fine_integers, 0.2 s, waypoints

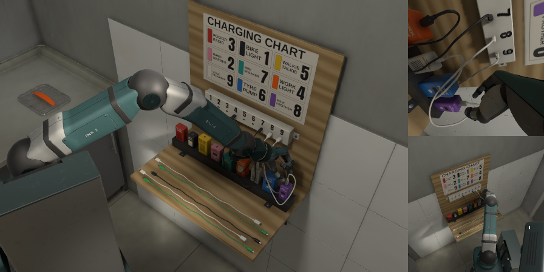R -127 -700 997, -48 -24 -84, 33 -94 8, 15, tips 15 26 124, 15 67 125, 6 43 74. Base. Camera -767 -11 1989, 64 -37 -67, -51 -86 0
-12664,-70019,99677,28292,4486,-8018,1461,1497,2578,12406,1539,6743,12542,645,4335,7368,0,0,0

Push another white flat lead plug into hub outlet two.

-11803,-69408,101261,28310,4355,-7776,1469,1498,2504,12408,1460,6832,12544,640,4333,7374,1,0,1
